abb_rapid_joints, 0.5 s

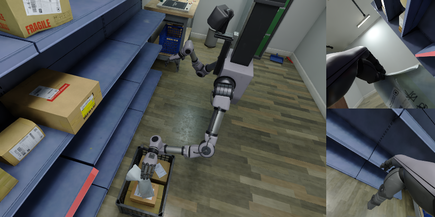R joints 27 25 127 -153 113 -164, 468 -225 760, 0 0 -100, 100 0 0, 96, tips 15 -12 123, 26 105 124, 5 106 125, -16 106 122, -40 102 103. L joints -10 41 81 -50 -91 107, 317 717 638, -9 81 -57, 6 -57 -82, 0, tips 11 -37 125, 20 -48 125, 5 -50 126, -11 -47 121, -28 -49 110. Torso joints 156. Base. Camera 171 1054 1586, 17 -67 -72, -93 -34 10
T_ROB_R: MoveAbsJ [26.9,25.1,127.2,-152.9,113.4,-163.7], vmax, fine, tool0;
T_ROB_R: g_MoveTo 96.0;
T_ROB_R: Set_thumb [15.0,-12.0,123.1];
T_ROB_R: Set_index [25.9,105.4,124.4];
T_ROB_R: Set_middle [5.0,106.3,125.3];
T_ROB_R: Set_ring [-16.1,106.2,121.7];
T_ROB_R: Set_little [-39.7,102.0,103.2];
T_ROB_L: MoveAbsJ [-10.4,40.6,81.1,-49.7,-90.8,106.8], vmax, fine, tool0;
T_ROB_L: g_MoveTo 0.0;
T_ROB_L: Set_thumb [10.8,-36.6,125.3];
T_ROB_L: Set_index [20.5,-47.7,124.7];
T_ROB_L: Set_middle [5.0,-50.0,126.0];
T_ROB_L: Set_ring [-10.7,-46.7,121.2];
T_ROB_L: Set_little [-28.4,-48.6,109.7];
Set_torso [156.4];
Set_base [0.0,0.0,0.0];

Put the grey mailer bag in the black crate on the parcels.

T_ROB_R: MoveAbsJ [28.2,25.0,127.3,-152.6,114.8,-163.6], vmax, fine, tool0;
T_ROB_L: MoveAbsJ [-10.9,41.6,82.7,-48.7,-91.8,106.1], vmax, fine, tool0;
T_ROB_L: Set_thumb [15.6,-49.5,121.7];
T_ROB_L: Set_index [19.8,-43.2,122.9];
T_ROB_L: Set_middle [5.0,-47.2,124.2];
T_ROB_L: Set_ring [-11.2,-46.5,121.1];
T_ROB_L: Set_little [-28.7,-49.0,109.7];
Set_torso [115.8];
